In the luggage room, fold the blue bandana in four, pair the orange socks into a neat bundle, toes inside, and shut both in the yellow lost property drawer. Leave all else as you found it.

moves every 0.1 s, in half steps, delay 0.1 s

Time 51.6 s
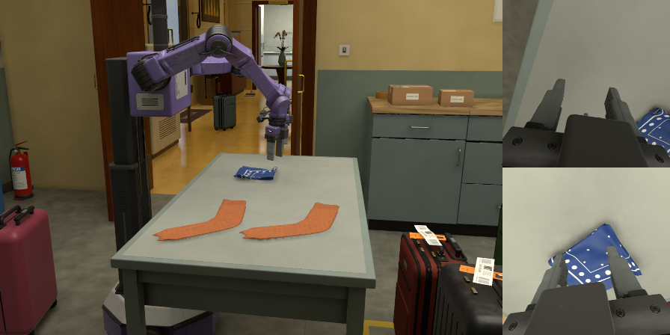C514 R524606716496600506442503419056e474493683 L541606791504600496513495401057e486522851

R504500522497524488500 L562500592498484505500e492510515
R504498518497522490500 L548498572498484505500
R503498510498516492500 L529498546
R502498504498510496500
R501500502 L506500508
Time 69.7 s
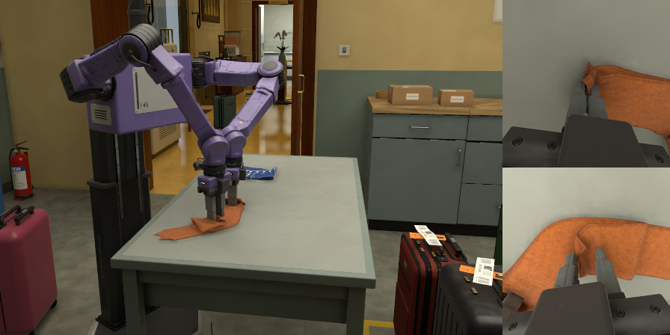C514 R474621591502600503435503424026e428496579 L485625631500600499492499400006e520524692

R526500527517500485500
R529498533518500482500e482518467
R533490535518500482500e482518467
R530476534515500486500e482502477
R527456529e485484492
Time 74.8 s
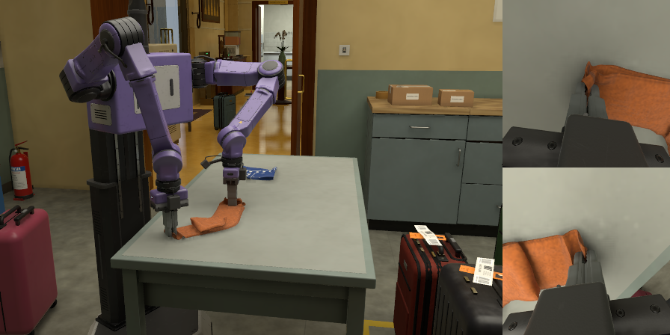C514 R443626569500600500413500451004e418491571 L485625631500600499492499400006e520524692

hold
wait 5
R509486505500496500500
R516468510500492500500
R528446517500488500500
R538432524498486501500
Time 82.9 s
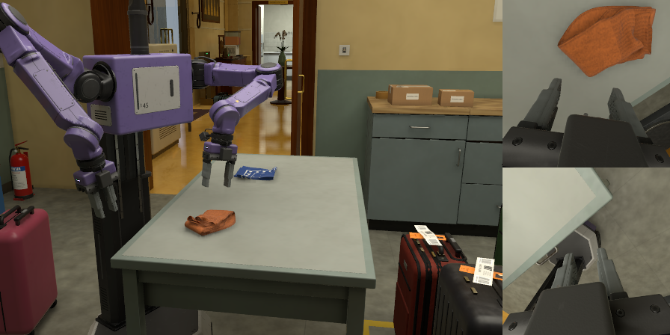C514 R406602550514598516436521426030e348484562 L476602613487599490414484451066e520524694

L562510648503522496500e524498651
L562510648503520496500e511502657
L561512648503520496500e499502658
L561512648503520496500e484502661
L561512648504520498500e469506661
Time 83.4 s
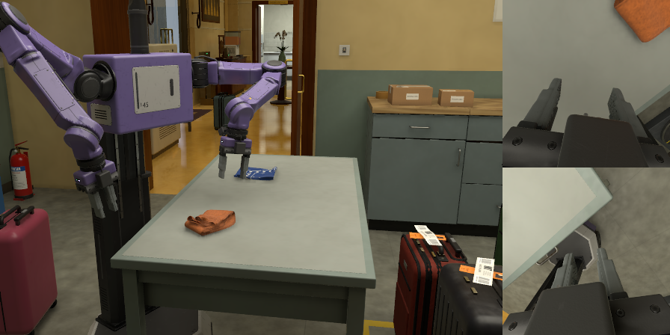C514 R406602550514598516436521426030e349484562 L487604641488599492408486463066e522524723

L561512648504520498500e455506664
L561514648504520498500e439508663
L562516648503520496500e424508656
L562516648503520496500
L562516648503520496500
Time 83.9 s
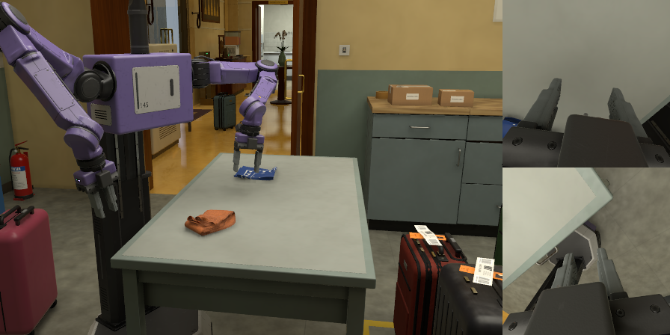C514 R406602550514598516436521426030e349484562 L498606668489599494404488475066e511526753

L561516648505522496500
L561516648505522496500
L561518648505524496500
L562518648503524496500e386502582
L562520648503526496500e393496567
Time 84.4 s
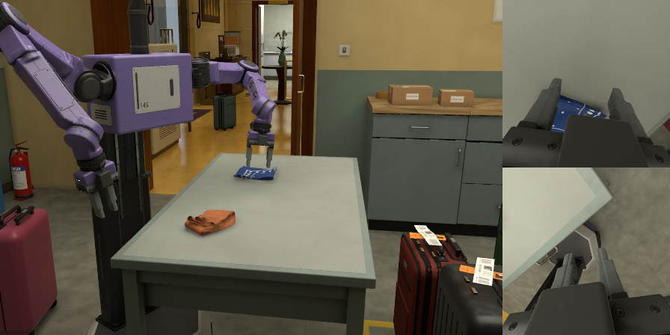C514 R406602551514598516436521426030e349484562 L510609695491600497401491488066e490527774

L560520642504528494500e404498551
L556520635504530494500
L546520613504528494500
L535516587503526496500
L522512556503518496500
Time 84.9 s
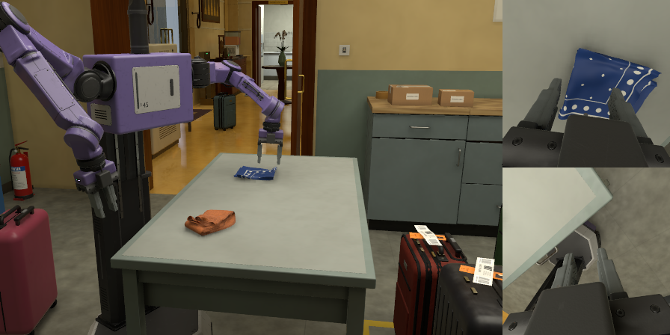C514 R406602551514598516436521426030e349484562 L520612720494600499400494506066e474527782

hold
hold
hold
hold
hold
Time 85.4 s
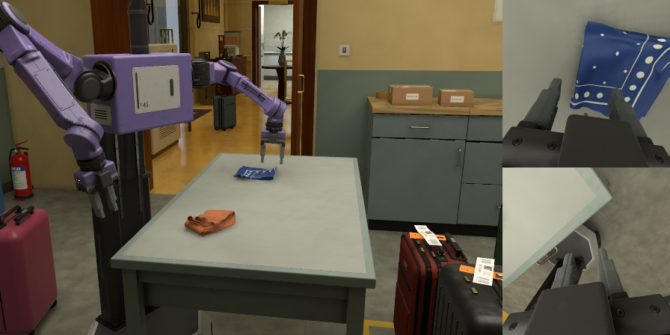C514 R406602550514598516436521426030e349484562 L522613725495600501401495513066e473527783

L502514499500502500500
L503530496
L505548496500504500500
L505556493
L505554496
L501546497500502500500
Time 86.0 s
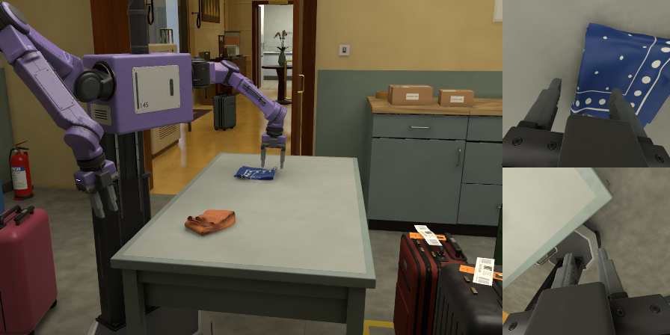C514 R406602550514598516436521426030e349484562 L523620724495600501401495514066e478528781

L500534500
L498524501500500500490
L494514501
L492506502499500498489
L486502502
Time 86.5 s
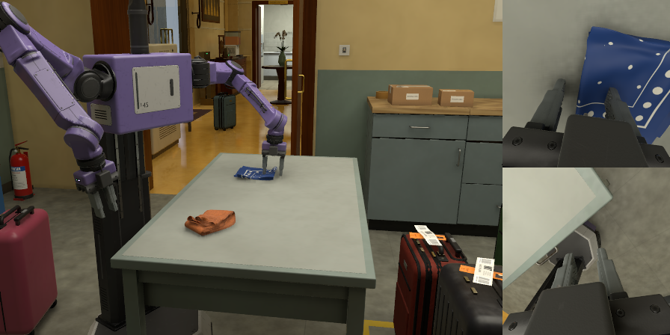C514 R406602550514598516436521426030e349484562 L523626724495600501401495515045e480528780

L484500503499500498489
L481500502499500498500
L481500502501500497490
L481500502
L481500502501500497490
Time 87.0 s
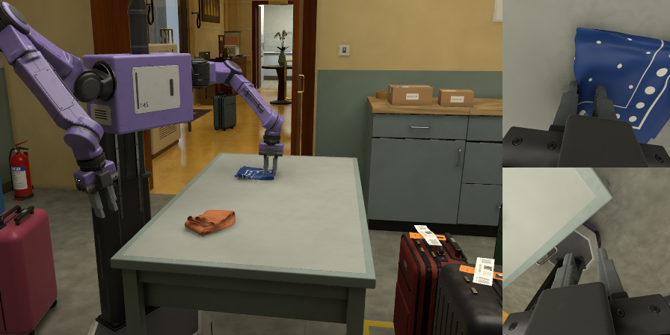C514 R406602550514598516436521426030e349484562 L520626725496600501401496515024e477528781

L481500502499500498490
L482502504499500498493
L482502504499500498493
L482502504499500498495
L486502502
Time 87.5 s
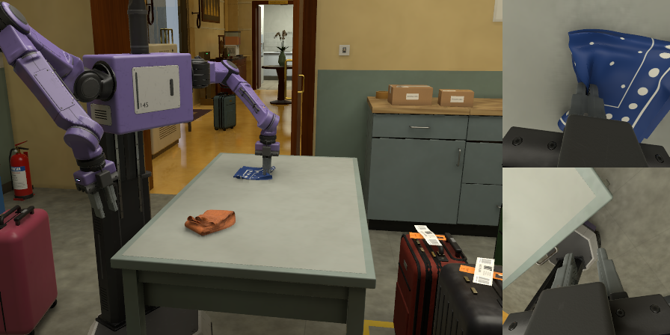C514 R406602550514598516436521426030e349484562 L516626725498600501401498515002e474527782

L490502503
L494502501
hold
hold
hold
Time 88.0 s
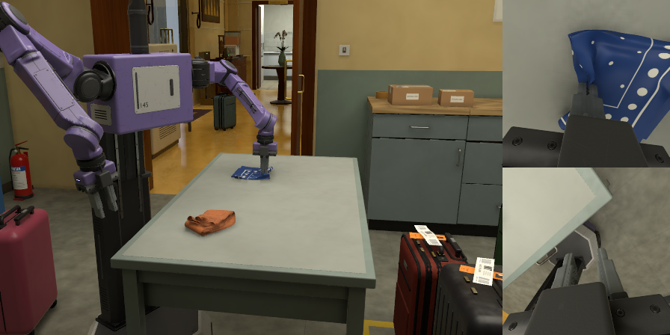C514 R406602550514598516436521426030e349484562 L514626725498600500401498515002e473527783

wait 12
L500500500
L500492500
L500484500
L502470499
L503462501
L503460501
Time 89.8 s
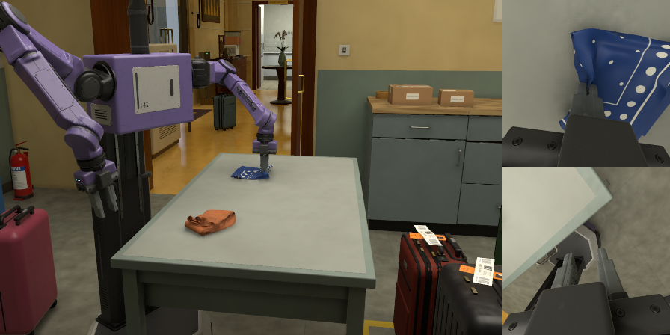C514 R406602551514598516436521426030e349484562 L514622725498600500401498514002e471527783

L503464501
L502476499
L502486499
hold
hold
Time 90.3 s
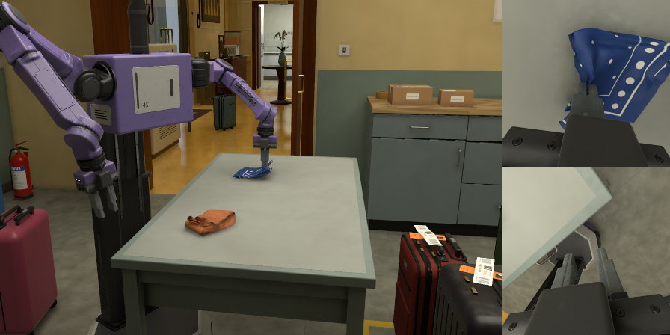C514 R406602550514598516436521426030e349484562 L515618725498600500401498514002e469526784

hold
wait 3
R521500516511502495500e498512492 L500484500
R542500533521506488500e501522484 L501466497
R571502555530508483500e516528474 L504442500
R590502567533508482500e522538467 L510424502
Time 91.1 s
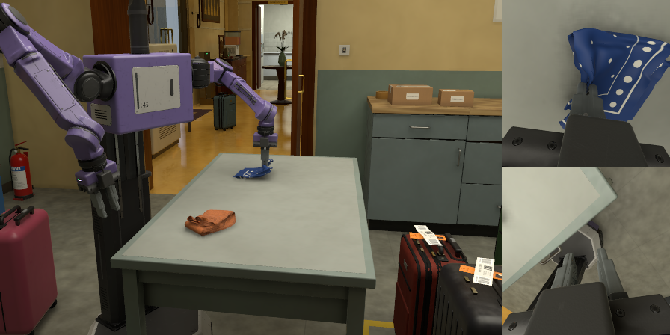C514 R409602553517596521436527428030e349486560 L515615725498600500401498515002e467525784

R604502577533508482500 L520410504
R610502580532508483500 L529402504
R612500584531508481500 L535400494
R612500584529508482500 L536402478
R611500582529506482500 L534414455
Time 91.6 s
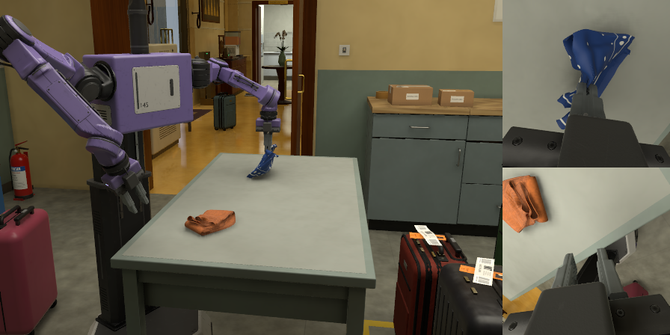C514 R428603568528588539437547439030e356495553 L519598725498600500401498514002e465524785

R612500581529508482500 L530426432
R612500581533508482500 L524442413
R609498578535508481500 L521454401
R593498568534508479500 L516464395
R572496552531508481500 L512470392
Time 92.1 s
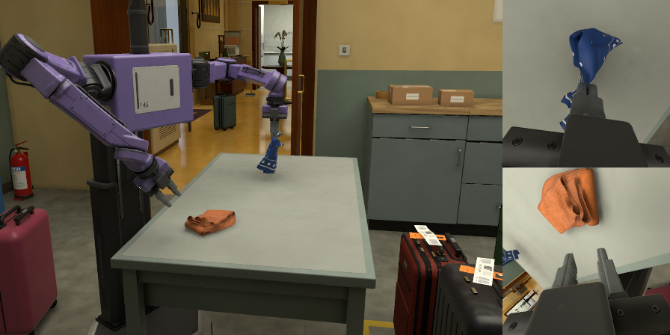C514 R448603583539575554440565453030e366506547 L524586712498600501401498514002e480523780

R545496534522506485500 L510476391
L508478392
L506482402
L506484415
L503490443
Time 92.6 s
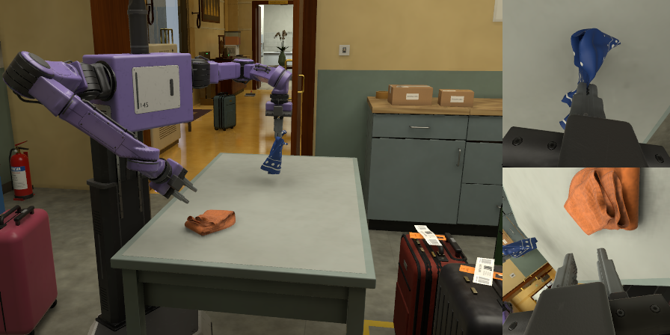C514 R456602588546565561444574463030e367513546 L527581692498600501401498515002e498523769

L502494468
hold
hold
hold
hold
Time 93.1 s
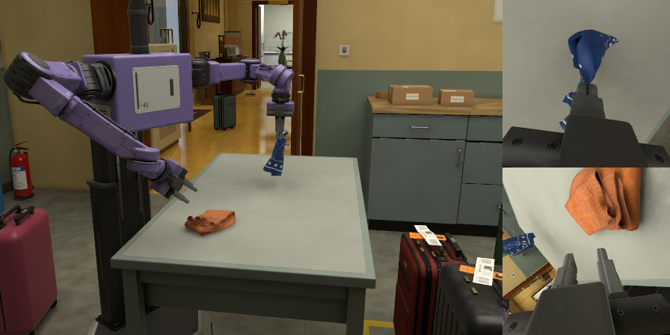C514 R456602589546565561444574463030e367513546 L527580687498600500401498514002e501523766

hold
hold
hold
hold
hold
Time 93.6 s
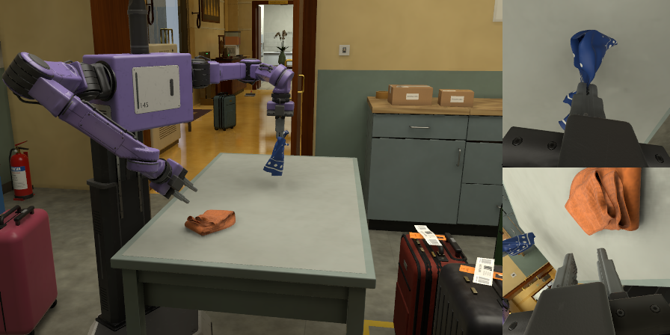C514 R456602589546565561444574463030e367513546 L527580687498600500401498515002e501523766

hold
hold
hold
B500500498
B500500488
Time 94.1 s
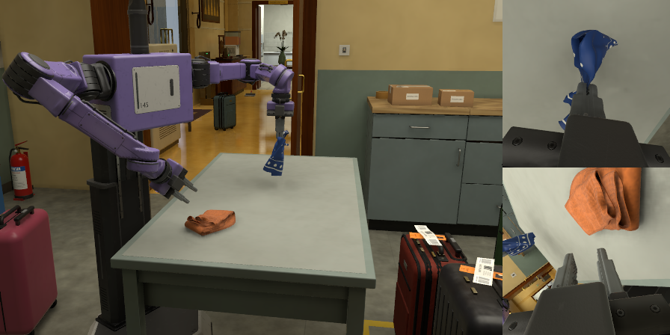C514 R456602589546565561444574463030e367513546 L527580687498600500401498515002e501523766

B500500473
R497500499 L498500496 B500500463
R496500497 B500500469
B499500483
R501500502 L501500502 B497500489
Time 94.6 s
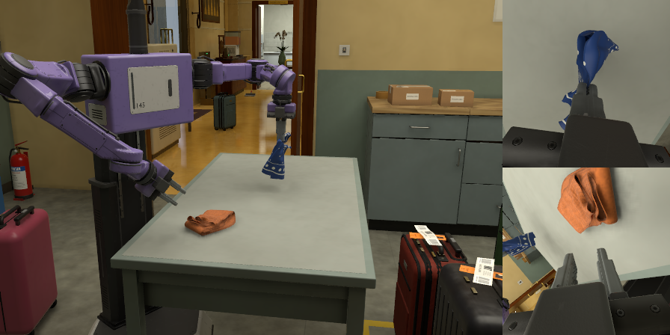C514 R447603583551564557441574469030e355513549 L527580674498600501403498523002e509523756

B493500481
B487500466
R497500499500502500500 B482501452
R492498497 L494496496501502497500 B478501441
B475502432
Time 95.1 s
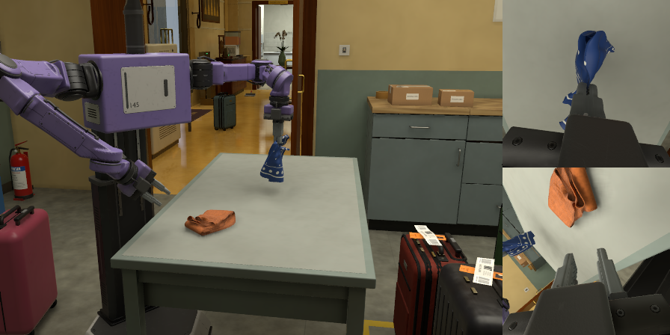C514 R431603583558565549437574476030e335513561 L522580663498600501407498535002e513523746

B472502426
B471502421
B470502420
B470502419
B471502421
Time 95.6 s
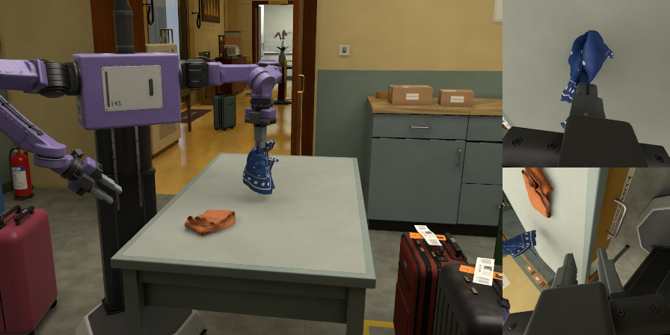C514 R395602589569565531433574495030e296513594 L504580642499600501420499560002e519523724

R500500500 B473502426
B476502434
B479501445
B484501457
B488501469
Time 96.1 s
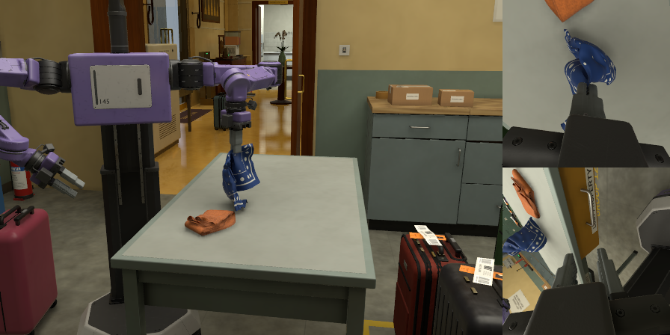C514 R368602601575565515434574509030e273513627 L486580628500600501435499576002e519523705

R504502498 L503502501 B493501481
hold
R504500498
R504500498
hold
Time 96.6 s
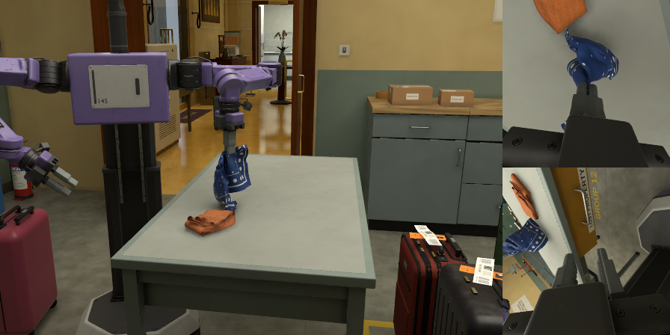C514 R365603603575565513434574511030e270513632 L484580627499600501438499578002e518523703

hold
hold
B500500500
hold
hold
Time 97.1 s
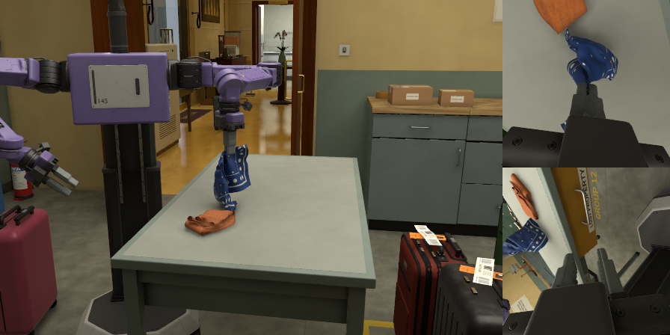C514 R365602603575565513434574511030e270513632 L484580627499600501438499578002e518523703

hold
hold
hold
R521520501
R546542502
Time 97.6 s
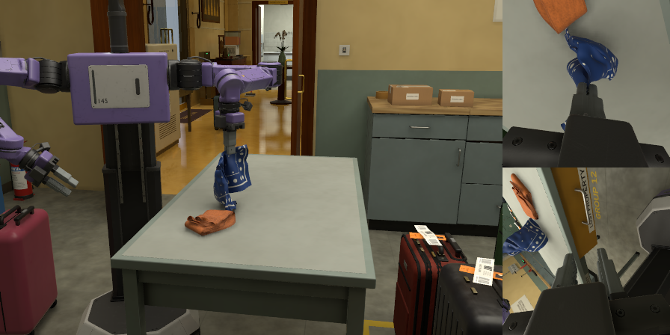C514 R365603603575565513434574511030e271513632 L484580627499600501438499578002e518523703

R571566504
R587582505
R596590505
R599594508
R602594509
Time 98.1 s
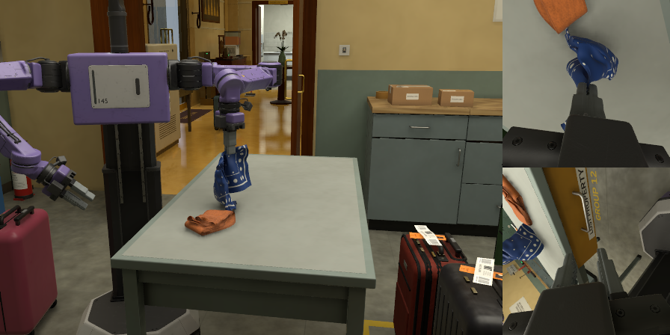C514 R380617604575565514434574511030e283523620 L484580627500600501438499578002e518523703

R602594509
R602594509
R603594510
R598590510
R594584510
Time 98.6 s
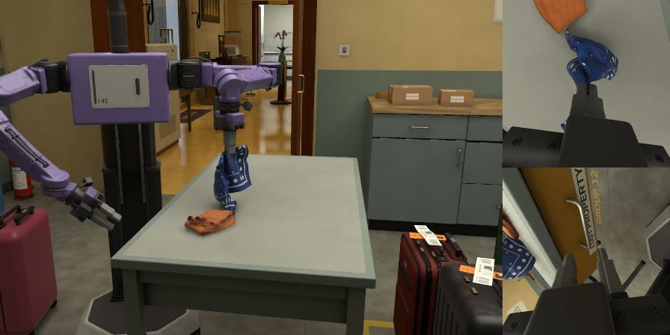C514 R399635606575565514434574511030e300540614 L484580627500600501438499578002e518523703

R580570510
R564556509
R543536506
hold
R510508502
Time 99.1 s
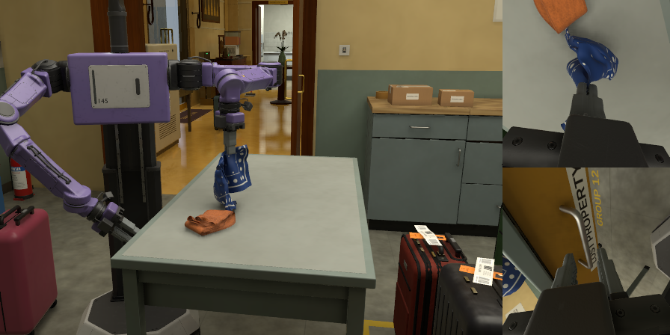C514 R411645607575565513434574511030e311550614 L484580627499600501438499578002e518523703

hold
hold
hold
R512510503500500500495
R524518504
R538528506
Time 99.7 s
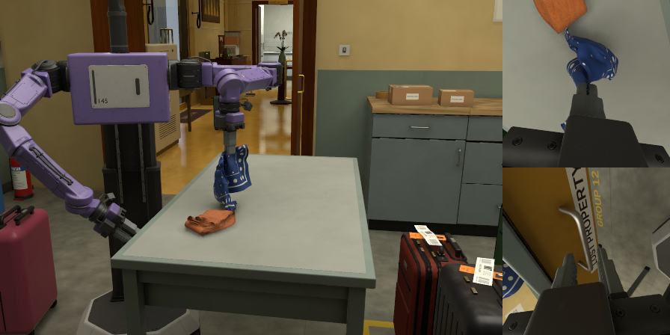C514 R411646607575565513434574511025e313551614 L484580627499600501438499578002e518523703

R543532506
R541532507
R537530507500500500484
R525520506
R518512505500500500490
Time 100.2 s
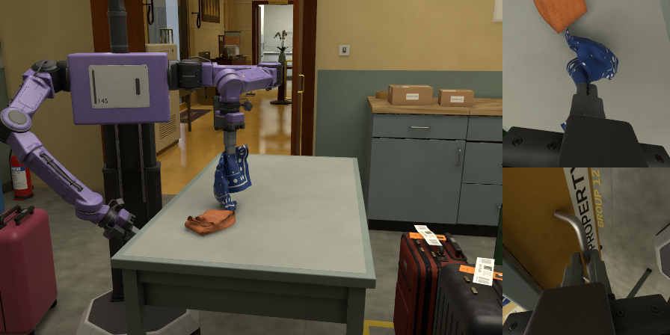C514 R418651608575565513434574511010e320557616 L484580627499600501438499578002e518523703

hold
R510506502
hold
R509506505 L502502499500502500500
R501508506 L491502500503510501500
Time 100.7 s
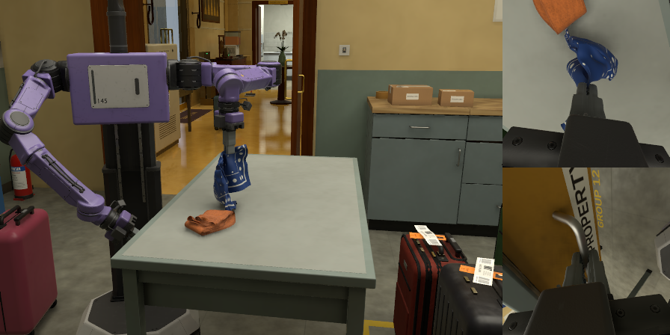C514 R419652609575565513434574511010e320557616 L483580627500600501438499578002e518523703

R490508507 L479504501505518502500
R472510511 L462508505508526503500
R451510515 L446508508511530504500
R421510520 L427510511511534504500
R395510526501500502500 L412508511510534502500
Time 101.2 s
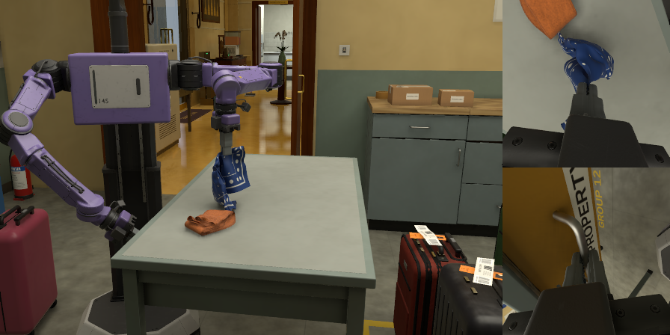C514 R417652609576564513435575511010e316557617 L479582628498600506448494585002e518524698

R376512529 L401510510510534502500
R368512530 L397510512510534502500
R364512530 L395512513511534504500
R362512531 L395512513511532504500
R360512532 L393512514511532504500e474514408
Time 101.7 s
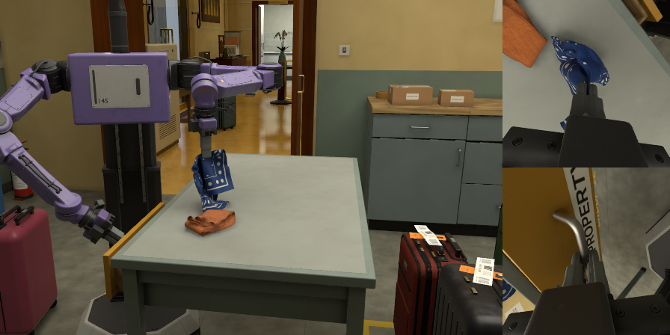C514 R396652612577563512436576511010e296556622 L461584629499599513469488594002e517524683

R358512533 L393514514510532502500e466514403
R358512533 L392514515510532502500e462516403
R358512533 L393514514510532502500
R360512532 L398512514511532504500
R362512531 L403512511511534504500
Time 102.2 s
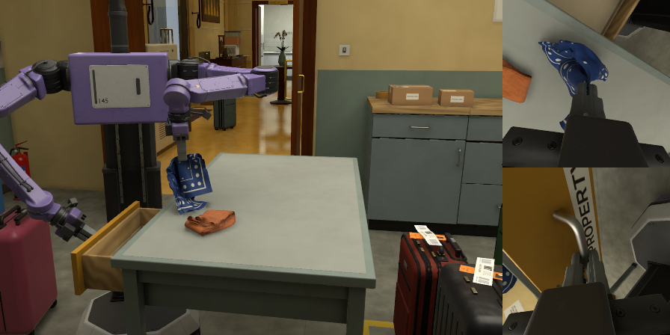C514 R373652617577563511436576511010e279552631 L441587632501598519489481598002e510526664

R372512529 L414510510511534504500
R384512527e447480548 L425508510511534504500e448514430
R400512524e459484540 L439506507509532505500
R417512520e467486534 L454504507508528503500
R439512516 L470502503
